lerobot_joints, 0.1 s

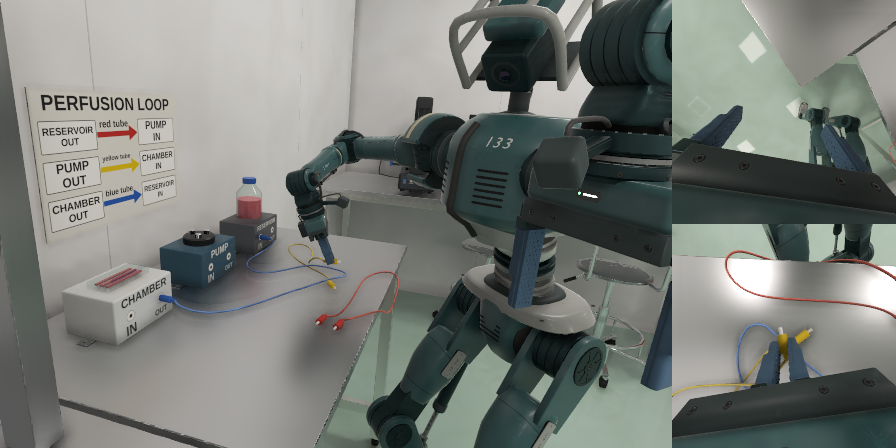R joints 73 77 -90 122 -82 87 66, 279 -299 69, -35 14 -93, 37 93 -1, 12. L joints -7 116 13 100 116 -91 15, 380 446 294, 0 0 -100, 0 -100 0, 110. Torso joints 378. Base. Camera 684 646 454, -39 -88 -27, -92 39 5
{"right_j1.pos": 72.9, "right_j2.pos": 76.7, "right_j3.pos": -89.6, "right_j4.pos": 122.0, "right_j5.pos": -81.7, "right_j6.pos": 87.5, "right_j7.pos": 65.8, "right_grip.pos": 11, "left_j1.pos": -6.5, "left_j2.pos": 115.9, "left_j3.pos": 13.1, "left_j4.pos": 100.1, "left_j5.pos": 116.3, "left_j6.pos": -90.8, "left_j7.pos": 14.8, "left_grip.pos": 100, "t1.pos": 378.0, "forward.pos": 0.0, "left.pos": 0.0, "turn_left.pos": 0.0}

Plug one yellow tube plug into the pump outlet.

{"right_j1.pos": 75.8, "right_j2.pos": 72.1, "right_j3.pos": -89.8, "right_j4.pos": 118.6, "right_j5.pos": -83.3, "right_j6.pos": 94.8, "right_j7.pos": 50.5, "right_grip.pos": 0, "left_j1.pos": -6.6, "left_j2.pos": 115.9, "left_j3.pos": 13.1, "left_j4.pos": 100.1, "left_j5.pos": 116.4, "left_j6.pos": -90.8, "left_j7.pos": 14.8, "left_grip.pos": 100, "t1.pos": 377.7, "forward.pos": -0.1, "left.pos": 0.0, "turn_left.pos": 0.0}
